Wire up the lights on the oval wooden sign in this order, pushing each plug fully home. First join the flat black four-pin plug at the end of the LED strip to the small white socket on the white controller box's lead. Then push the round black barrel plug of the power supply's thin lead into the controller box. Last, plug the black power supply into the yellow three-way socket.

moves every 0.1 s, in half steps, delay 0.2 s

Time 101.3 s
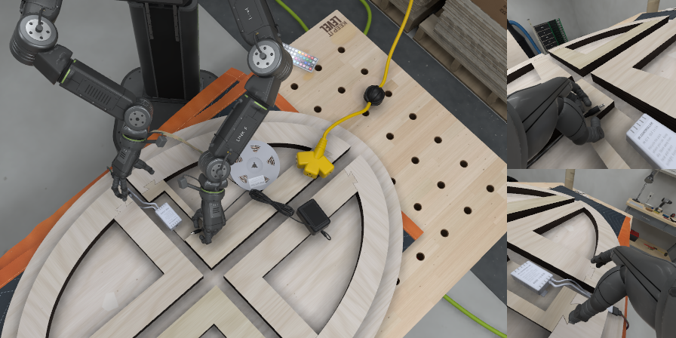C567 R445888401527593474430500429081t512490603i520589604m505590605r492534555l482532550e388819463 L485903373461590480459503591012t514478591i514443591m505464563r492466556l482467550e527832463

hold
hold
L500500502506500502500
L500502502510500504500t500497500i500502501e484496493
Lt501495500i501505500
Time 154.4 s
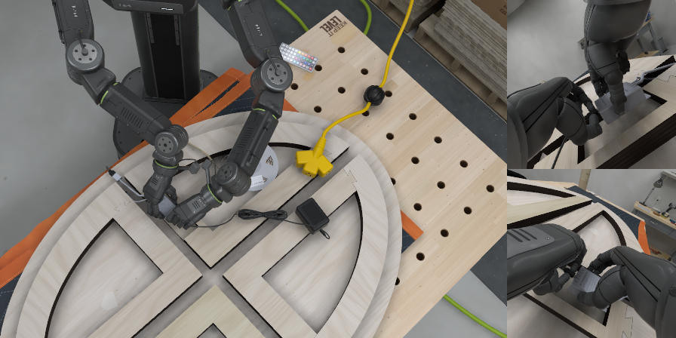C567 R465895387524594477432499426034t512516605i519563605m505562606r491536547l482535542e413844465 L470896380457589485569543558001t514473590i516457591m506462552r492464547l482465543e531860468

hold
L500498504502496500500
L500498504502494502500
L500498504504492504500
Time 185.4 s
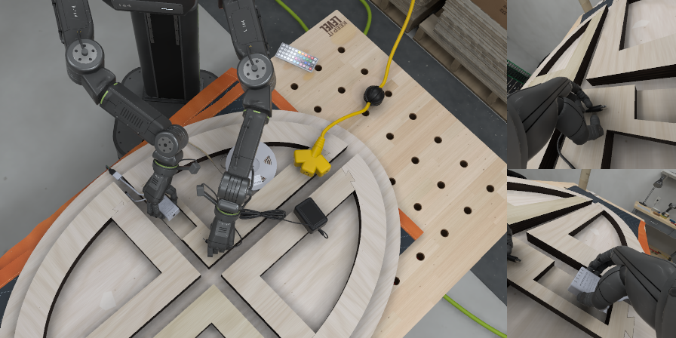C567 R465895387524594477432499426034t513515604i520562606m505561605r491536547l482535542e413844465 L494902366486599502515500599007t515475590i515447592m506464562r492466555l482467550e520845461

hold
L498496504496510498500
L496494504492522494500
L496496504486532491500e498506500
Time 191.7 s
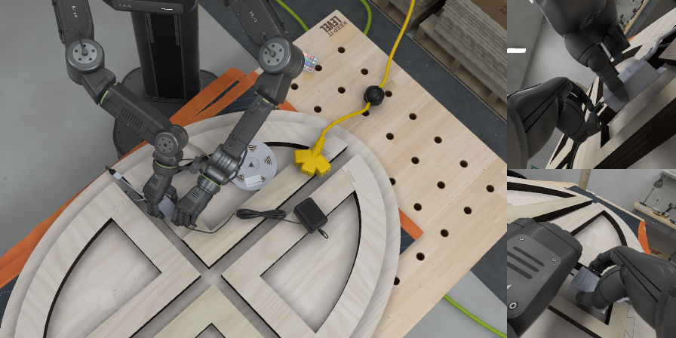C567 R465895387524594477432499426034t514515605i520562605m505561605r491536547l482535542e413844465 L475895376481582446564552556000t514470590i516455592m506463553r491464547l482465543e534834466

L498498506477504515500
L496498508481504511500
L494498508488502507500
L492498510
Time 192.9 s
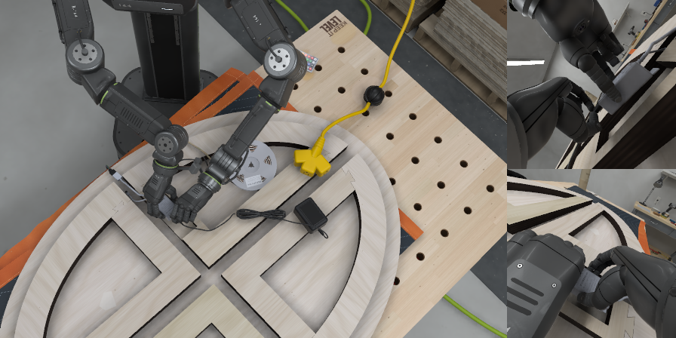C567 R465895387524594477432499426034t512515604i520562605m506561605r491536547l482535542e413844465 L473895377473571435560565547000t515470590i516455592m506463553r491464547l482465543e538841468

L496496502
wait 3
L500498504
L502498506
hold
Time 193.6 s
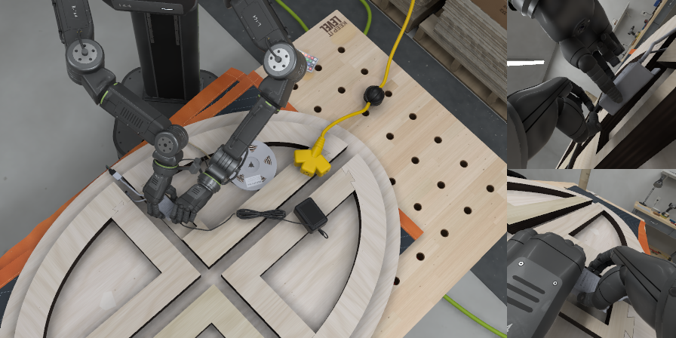C567 R465895387524594477432499427034t512515604i520562605m506561605r491536547l482535542e413844465 L473895377473571435560565547000t515470590i516455592m506463553r491464547l482465543e537841468

hold
hold
hold
L494496508498494502500
L494498510498490502500
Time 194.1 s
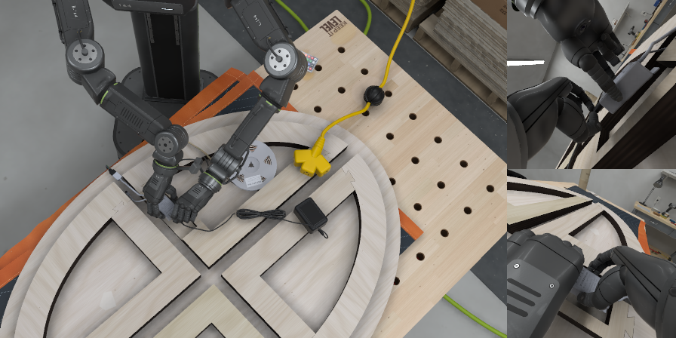C567 R465895387524594477432499426034t512515604i520562605m506561605r491536547l482535542e413844465 L474895377473571435560565547000t515470590i516455592m506463553r491464547l482465543e538841468

L491498512498488502500e498500500
L491498512
L489498512
Rt505533489m499484494 L489500512
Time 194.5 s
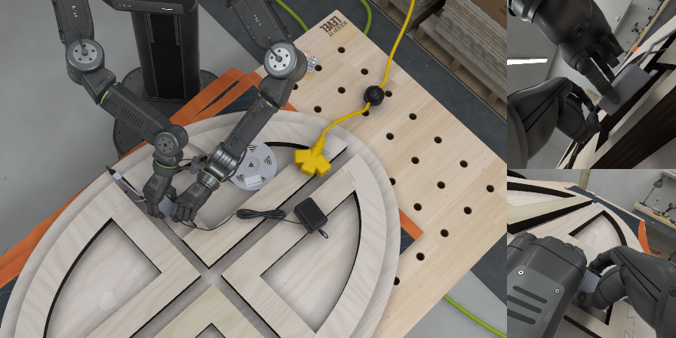C567 R465895387524594477432499427034t512515604i520562605m506561605r491536547l482535542e413844465 L473895378475570434557566549000t515470590i516455592m506463553r491464547l482465543e538841468

L490500510
hold
hold
hold
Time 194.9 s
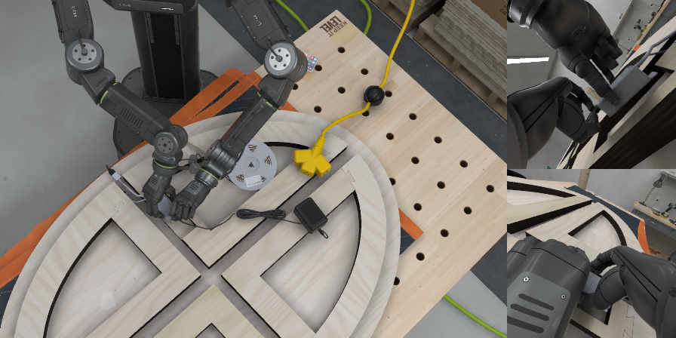C567 R464895387524594477432499427034t510515604i520562605m505562605r491536547l482535542e413844465 L472895379476570433556566550000t515470590i516455592m506463553r491464547l482465543e538841468

Rt508533489i499484496
L490500508
L488500509
L485502511
L483502513
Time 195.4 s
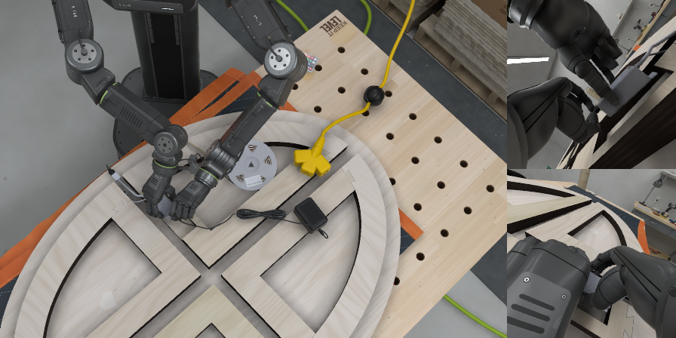C567 R464895387524594477432499427034t510515604i520562605m505562605r491536547l482535542e413844465 L472895379476570433556566550000t514470590i516455592m506463553r491464547l482465543e538841468

hold
Rt510533489
hold
hold
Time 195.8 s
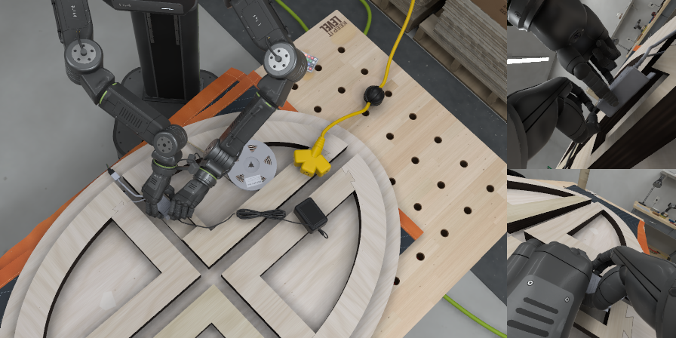C567 R464895387524594477432499427034t509515604i520562605m505562605r491536547l482535542e412844465 L472895379476570433556566550000t513469590i516455592m506463553r491464547l482465543e538841468

hold
Rt512533489i498484496 L486500509
L483500511
L483502511t506489493
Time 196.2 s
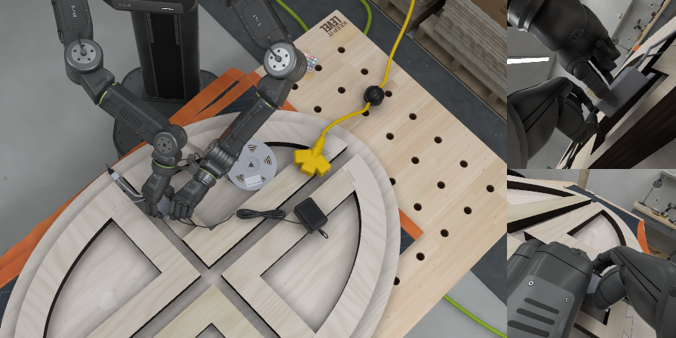C567 R464895387524594477432499427034t509515604i520562605m505562605r491536547l482535542e412844465 L471895379476570433556566550000t513469590i516455592m506463553r491464547l482465543e538841468

L483502513
hold
L485500511
Rt505533488 Lt503489494
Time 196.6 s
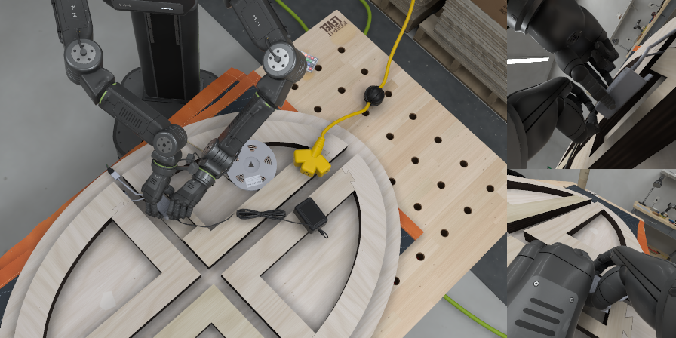C567 R464895387524594477432499427034t511515604i519562605m505562605r491536547l482535542e412844465 L471895379476570433556566550000t512470591i516455592m506463553r491464547l482465543e537841467

hold
hold
hold
hold
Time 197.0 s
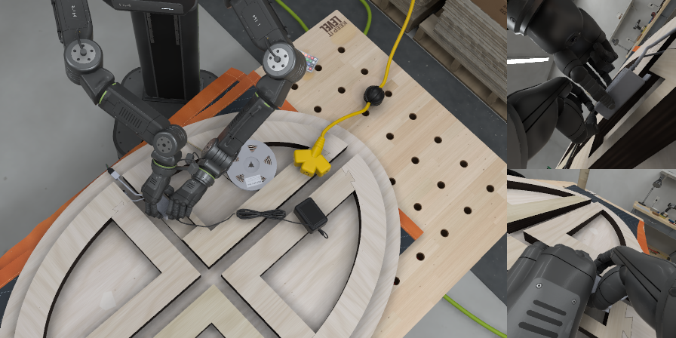C567 R464895387524594477432499427034t509516604i519562605m505562605r491536547l482535542e412844465 L470895380476570433556566550000t511470591i516455592m506463553r491464547l482465543e537840467

hold
Rt509532489 L494500506
L496500504
L500498502t506489493i502511492
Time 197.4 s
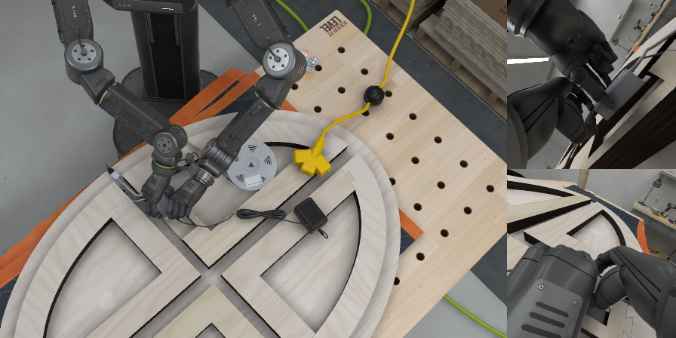C567 R464895387524594477432499427034t508516604i519562605m505562605r491536547l482535542e412844465 L470895380476570433556566550000t510470591i516455593m506463553r491464547l482465543e537840467

L500498502
L502496502
L502496500
hold
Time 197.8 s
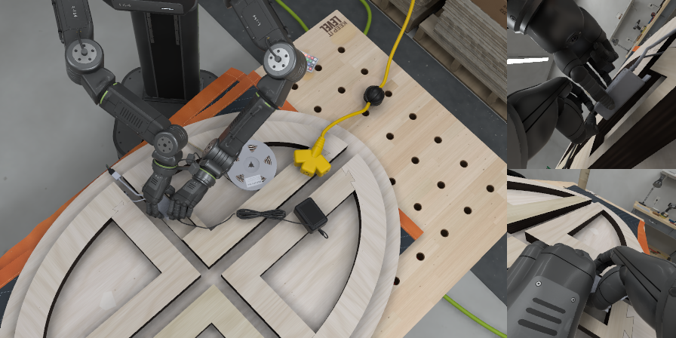C567 R464895387524594477432499427034t510515604i519562605m505562605r491536547l482535542e413844465 L471895379476570433556566550000t510470591i516455592m506463553r491464547l482465543e537841468

hold
L498498504
hold
hold
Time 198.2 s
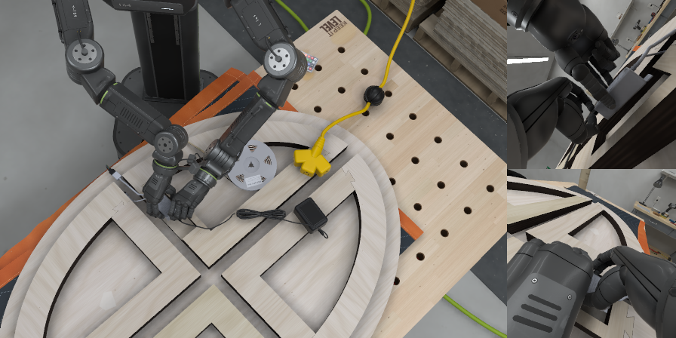C567 R464895387524594477432499427034t512515604i519562605m505562605r491536547l482535542e413844465 L472895379476570433556566550000t511470590i516455592m506463553r491464547l482465543e538841468

L498498504
L500498502
L500498500
L502498500
hold
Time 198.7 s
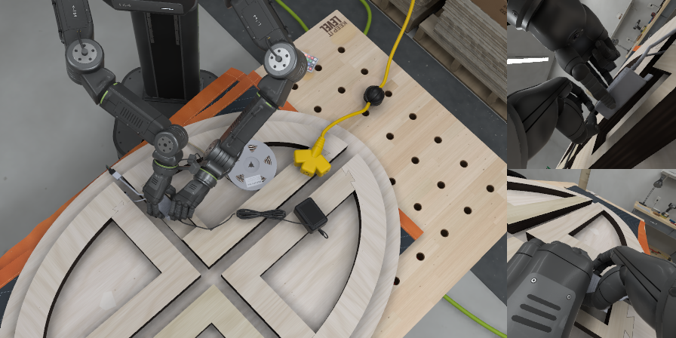C567 R465895387524594477432499427034t512515604i519562605m505562605r491536547l482535542e413844465 L472895379476570433556566549000t512470591i516455592m506463553r491464547l482465543e538841468

L500498502
hold
Rt503533489
hold
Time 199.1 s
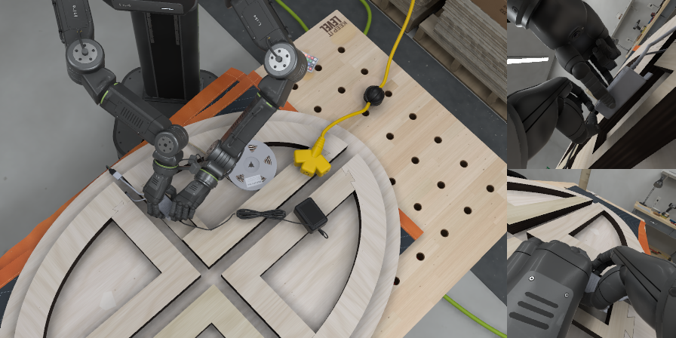C567 R465895387524594477432499426034t513515604i520562605m505561605r491536547l482535542e413844465 L472895378476570433556566549000t512471591i516455592m506463553r491464547l482465543e538841468

hold
L500498502
hold
L500496500
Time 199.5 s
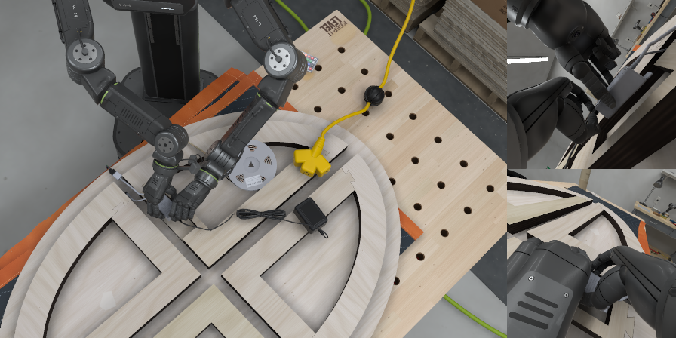C567 R465895387524594477432499426034t513515604i520562605m505562605r491536547l482535542e413844465 L472895378476570433556566549000t513471591i516455592m506463553r491464547l482465543e538841468

hold
Lt503490495i501509495
Rt502533489m499485495 L498498504t502494497i501505497
Lt501495498i500505497
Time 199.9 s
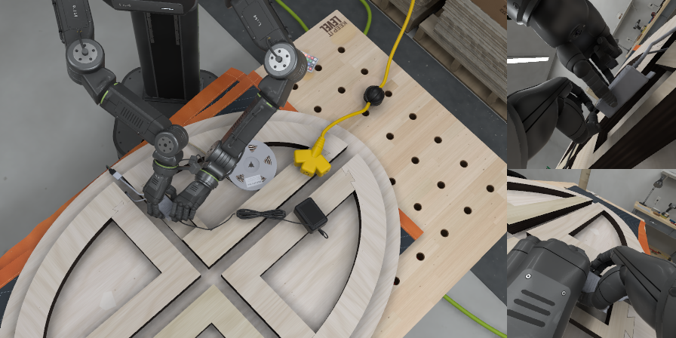C567 R465895387524594477432499426034t513515604i520562605m505562605r491536547l482535542e413844465 L473895378476570433556566550000t514470590i516455592m506463553r491464547l482465543e538841468

Lt500494497i499506496
Lt500495498i499505497
Li500505497
L500496500i501506497
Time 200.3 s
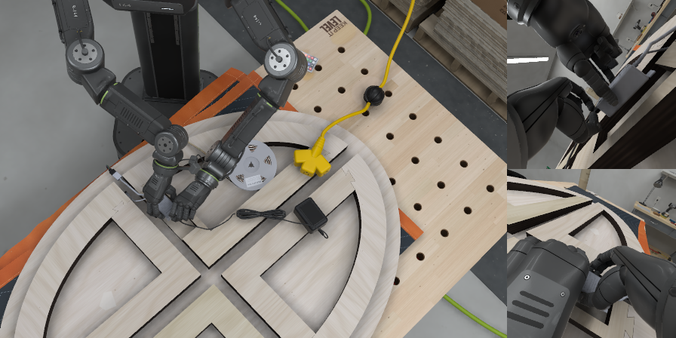C567 R465895387524594477432499427034t512515604i519562605m505562605r491536547l482535542e413844465 L473895378476570433556566550000t515470590i517455592m506463553r491464547l482465543e538841468

L504496496t501494497
L508496492i501506496
L512496491t500492497i500507496
L510496492t501491496i501509495
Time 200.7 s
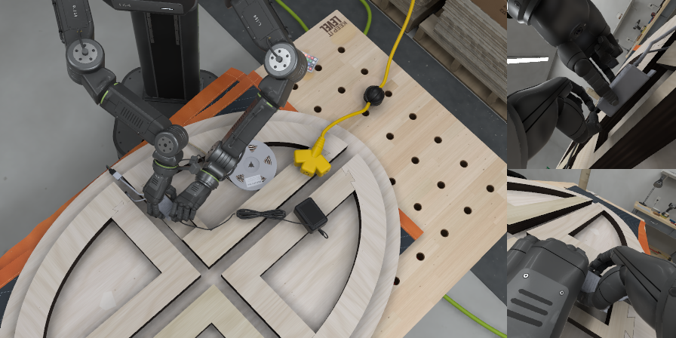C567 R465895387524594477432499427034t512515604i519562605m505562605r491536547l482535542e413844465 L473895378476570433556566549000t515470590i517455592m506463553r491464547l482465543e538841468

L506496496t500490495i502509495
Lt500489494i502510494
Rt501533489 Lt501488493i503511493
Lt501487493i503512492
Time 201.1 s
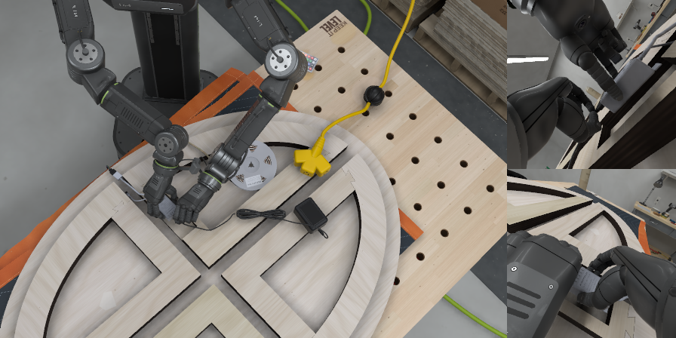C567 R465895387524594477432499426034t513515604i520562605m505562605r491536547l482535542e413844465 L475895376476570433556566549000t515469590i516456591m506463553r491464547l482465543e538842468

hold
Lt500491495i502508495
L498496504t500498499i500502499
L496496504t500501500i500499500
Lt500502500i500498500
L496498504t500503500i500497500
Lt500503500i499497500
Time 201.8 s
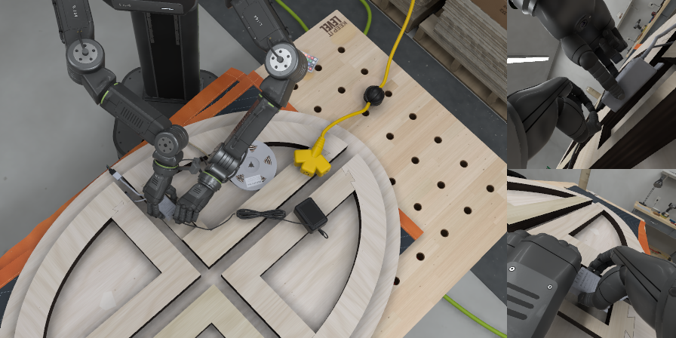C567 R465895387524594477432499427034t511515604i519562605m505562605r491536547l482535542e413844465 L475895376476570433556566550000t515469590i516456591m506463553r491464547l482465543e538842468

Lt500507500i499491500m500501502r500500501l500500501
Lt499508500i498490500m500500505r500501504l500501503
Lt499505500i499492500m500501506r500501503
Lt500501500m499500505r500501505l501501504
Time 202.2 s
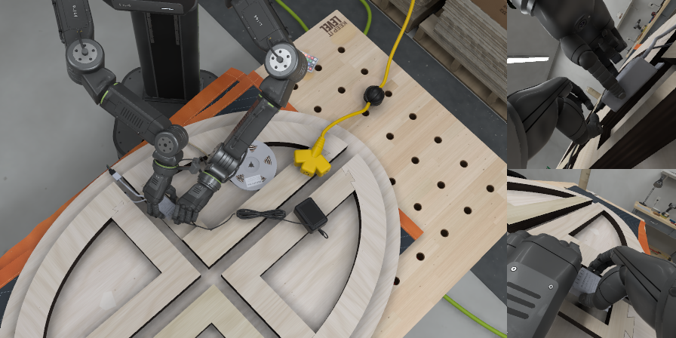C567 R465895387524594477432499426034t510515604i519562605m505562605r491536547l482535542e413844465 L474895376476570433556566549005t515475590i515450592m506463554r491464548l482465543e538842468

Lt500499500m499500504r500500503l500500503
Lm500500503r500499503
Lr500500502
L502490508l501500501
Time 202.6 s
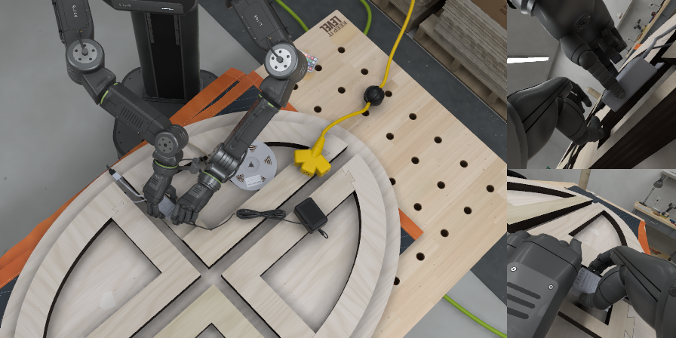C567 R465895387524594477432499426034t509515604i519562605m505562605r491536547l482535542e413844465 L474895376476570433556566549011t515477590i514444592m505463560r491465553l482467548e538842468

L509480514m500500501
L517470519r500501501
L521466521
Rt505532489m500484494 L515472517l500501501
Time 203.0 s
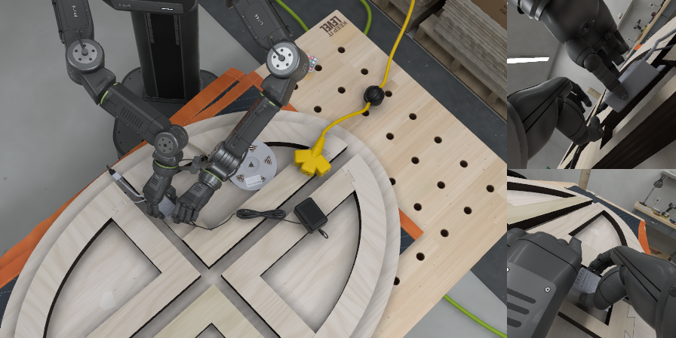C567 R465895387524594477432499426034t509515604i519562605m505562605r491536547l482535542e413844465 L475893377476570433556566550011t514477590i514444592m506464562r491465554l482466549e539841469

L508482510
hold
hold
hold
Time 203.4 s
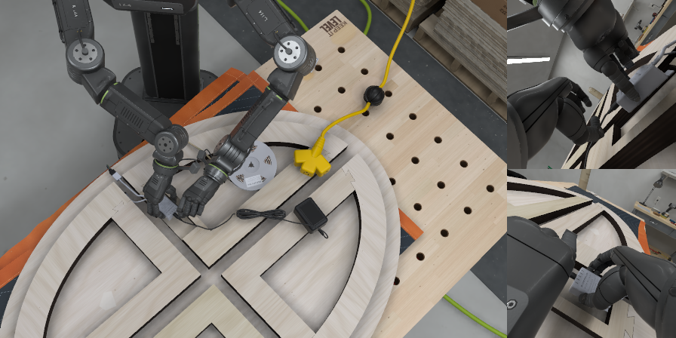C567 R465895387524594477432499426034t510515604i520562605m505562605r491536547l482535542e413844465 L478889379476570433556566549010t514477590i514444592m505464562r491466555l482467550e543838471

hold
L524492501502500496500t499504500i499496500
L550484496504502494500t499505500i499495500
R498504498502500502500 L576478494506502492500e539502528
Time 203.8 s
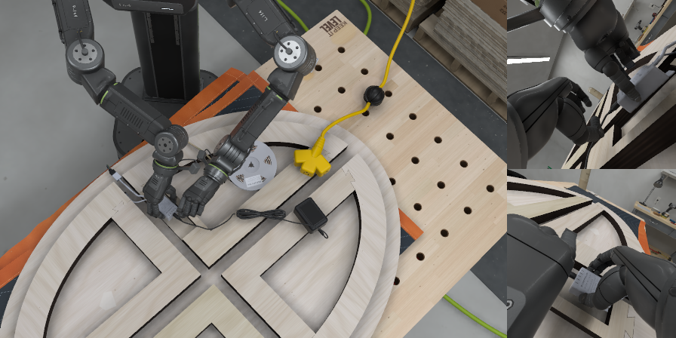C567 R465895387524594477432499426034t510515604i520562605m505562605r491536547l482535542e413844465 L478889379476570433556566549011t514477590i514444592m505464562r491466555l482467550e543838471

R498508492502500506500t506533489 L590476496508504490500i500498500
R498514490502502508500 L594476502513504485500t499506500i499494499
R496514490502502508500 L592480508517502479500t498508501i499493500
R496512496 L591478516521502477500
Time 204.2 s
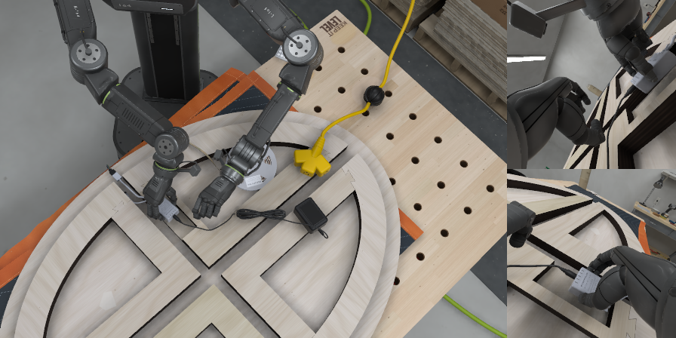C567 R465896386523595478432499426034t511515604i520562605m505562605r491536547l482535542e415844466 L491886378478574437560562551018t513482590i514439592m505464562r491466555l482467550e549838476

R494510500 L595476522523504475500t500504500e482384503
R494510502 L601474525523506475500e495414516
R496508504 L603476527523506475500e509452522
R498508504 L603480527523504475500e517476525
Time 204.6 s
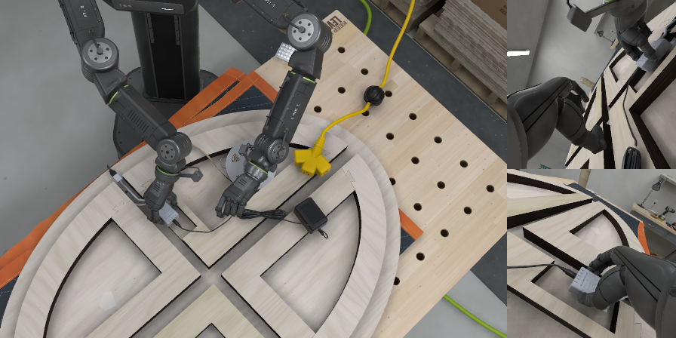C567 R464898384520596478432498427034t512515604i520562605m505562605r491536547l482535542e421846468 L507883380486583445568548555029t512489591i513432592m505464562r491466555l482467550e551825479

R498508504 L609482529525504473500e517486521
R496510504 L619480530527504469500e513488517
L625478532530506467500e509492512
R496504506 L627478532530506467500e506500506
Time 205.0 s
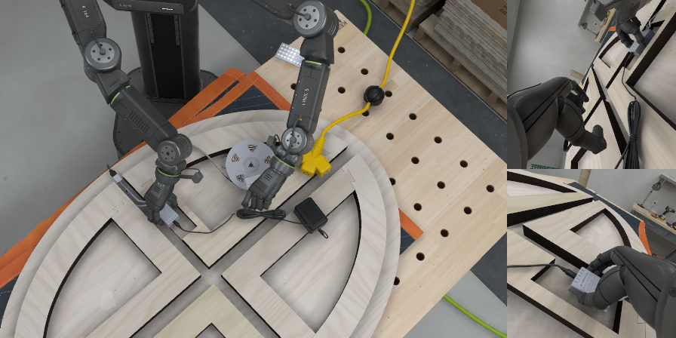C567 R465900384520596478432497427034t512515604i520562605m505562605r491536547l482535542e422847469 L525880385497590456576531558029t513490591i513432592m505464562r491466555l482467550e554819484

L615478531527506471500e502508498
L599482529525504475500e498514492
L565486521517504483500e496512492
L531492513510502490500e494508490
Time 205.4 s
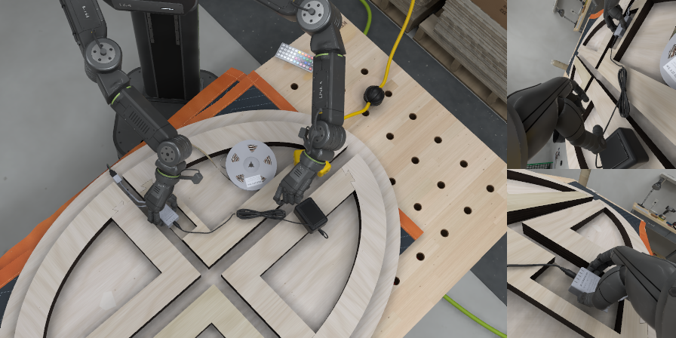C567 R464901384520596478432497427034t512515604i520562605m505562605r491536547l482535542e423848469 L547877390511595470581508558029t513490591i513432592m505464562r491466555l482467550e556818486

hold
hold
hold
Rt502527492i499486497m500487496
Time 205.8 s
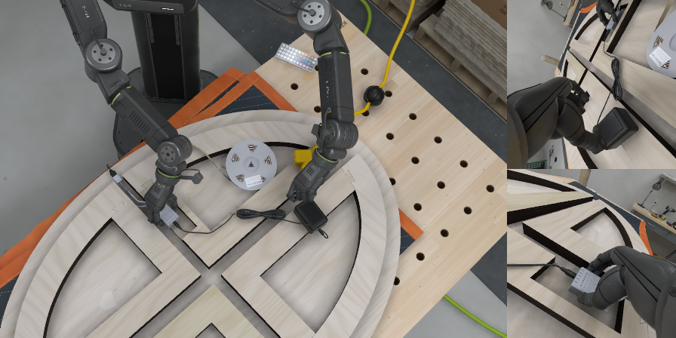C567 R465901384520596478432497427034t512515604i520562605m505562605r491536547l482535542e423848469 L553876392516596476582500558029t513490591i513432592m505464562r491466555l482467550e556819486

Rt501511498i499495499m500495499
R494498504t500499500i500501500m500501500
Rt500499500i500501500
Rt500499500i500502500m500502500
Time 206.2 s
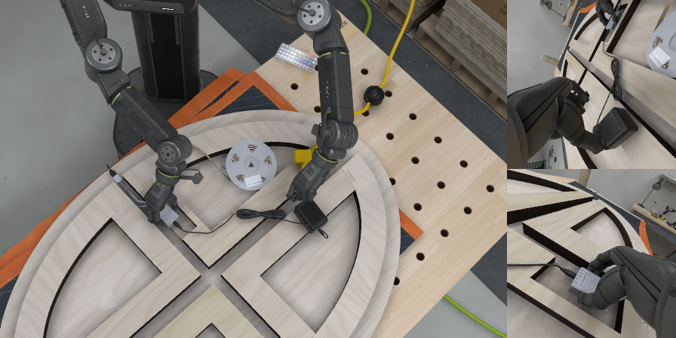C567 R465901384520596478432497427036t511514604i520562605m505562605r491536547l482535542e423848469 L553876392516596476582500558029t513490591i513432592m505464562r491466555l482467550e556819486

Rt500499500i500502500m500502500
Rt500495500i500505500m500505500r500500501l500500501
Rt501496500i500504500l500499503
Rt501499500i500501500m500505500r500498505l501498505
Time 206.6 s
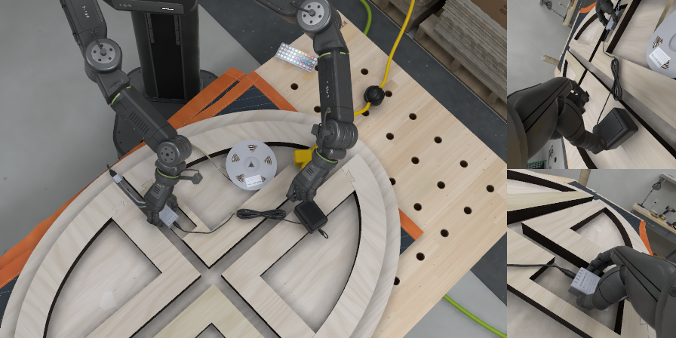C567 R464901384520596478432497427040t511512604i520564605m505564605r491536547l482535542e423848469 L553876392516596476582500557029t513490591i513432592m505464562r491466555l482467550e556819486

Rr500499503l500499503
R496498504t501502500i500499500l501498503 L498498502
Rr500499503l501499503
R496496504t500502500
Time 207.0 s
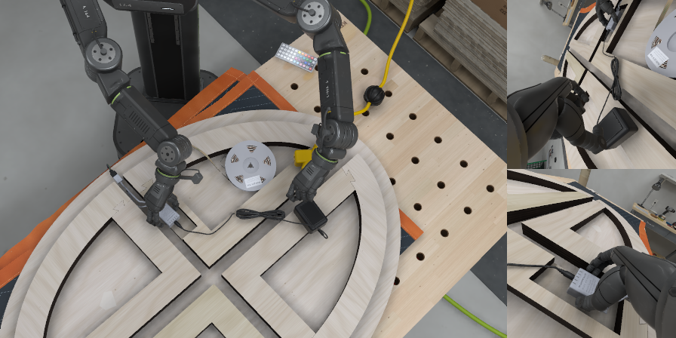C567 R464901384520596478432497427045t512509604i520567605m505567605r491535551l482534547e423848469 L553876392516596476582500557029t513490591i513432592m505464562r491466555l482467550e556819486

R496482506
R496466506t500502500i500498500m500499500r500500502l500500501
R500454508500498500500t500503500i500499500m500499500
R505452512500496500500t501513498i500494499m500493499r500501500l500500499
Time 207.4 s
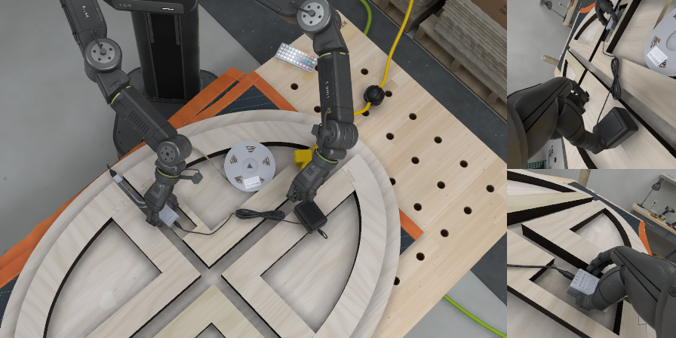C567 R464901384519596478432497427045t512511605i520567605m505569605r491534554l482533549e423848469 L553876391516596476582500557029t513490591i513432592m505464562r491466555l482467550e556819486

R517454523498486500500t500504500i500497500m500496500r500500501l500500501
R525456531496474502500t500507499i500496499m500496499r501500500l500501500
R540458542496464502500t500496501i500500501m500499501r500500501l500500501
R552460550496458502500t500499500i500499500m500499500
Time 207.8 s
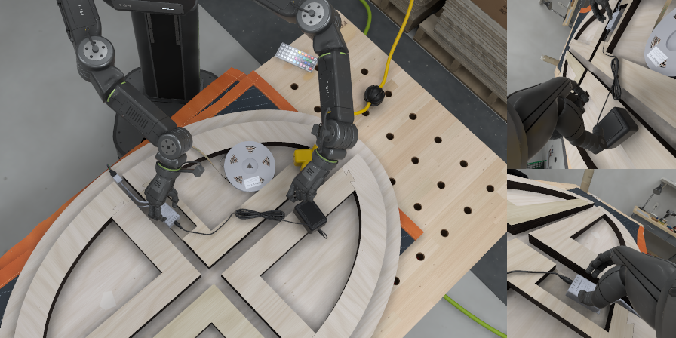C567 R466892386520595478435497424032t513519604i520563605m505564605r491534555l482533550e419843467 L553876392516596476582500557029t513490591i513432592m505464562r491466555l482467550e556819486

R554470549496454502500t500504501i500494501m500493501
R546482540496454504500t500510500i500489500m500489500
R535494528496454504500t500507499i500497499m500497499r500500499l500500499e478512495 Le496504494
R527500519496454502500t500501500i500498500m500499500r500499500l501500500e476526495
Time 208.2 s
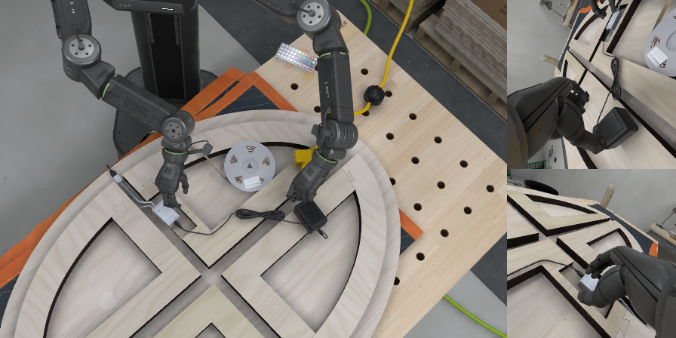C567 R474887392523595480452494413031t513518604i520561605m505562605r492534556l482533550e412839465 L553876391516596476582500557029t513490591i513432592m505464562r491466555l482467550e556819486

R525504517496454502500t500502500i500497500m500497500
R529506519496454502500t501509498i499493499m500493499r500500499l500500499
R533508522494454502500t499500500i500498500m500499500r500501500l500501500
R537508524494454502500t500501500i500499500m500499500l500501500
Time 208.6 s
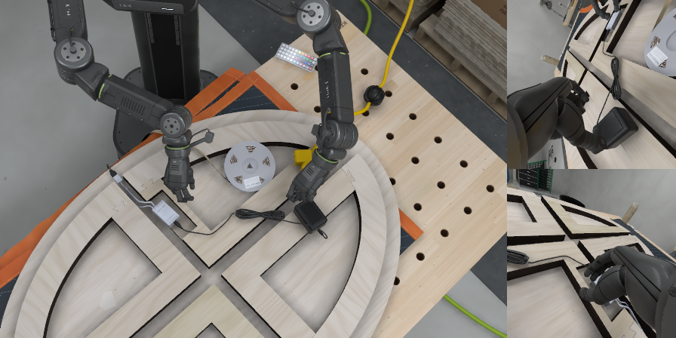C567 R480887396526595485480490403017t513525604i520554605m505555605r492533556l482533550e407841464 L553876391516596476582500557029t513490591i513432592m505464562r491466555l482467550e556819486

R537508524494456502500t501510497i500495499m500495498r500500499l500500499
R535508522496456502500t500501500i500499500m500499500r500499500l500499500
R535508522496456502500t501508498i499496499m500496499r500500499l500500499
R535508522496454502500t499494502i500503501m500502502r500500501l500500501
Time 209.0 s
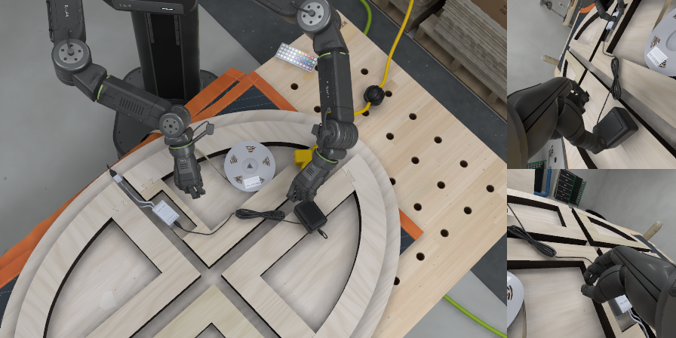C567 R487888400528595489506487401005t513532603i520549605m505550604r492534555l482533549e406842464 L553876392516596476582500557029t513490591i513432592m505464562r491466555l482467550e556819486

R537508524494454502500
R537508524494454502500m500502501
R537508522494456502500
R535508522496456502500e524526507
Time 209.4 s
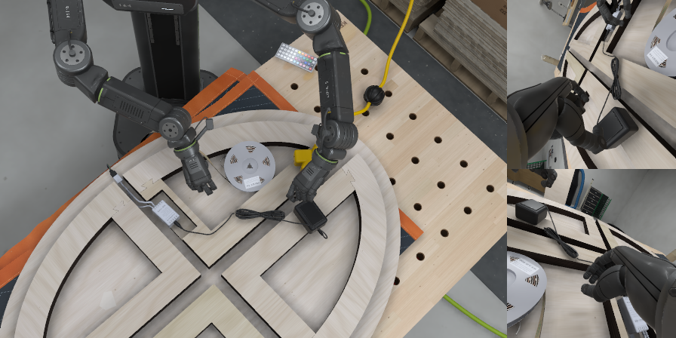C567 R493890403528596494532485407009t513529604i519550605m505551605r492534555l482533550e406843464 L553876391516596476582500557029t513490591i513432592m505464562r491466555l482467550e556819486

R531506519496456502500t500499500
R523508517496460502500
R517522515496470500500
R515536513498484500500
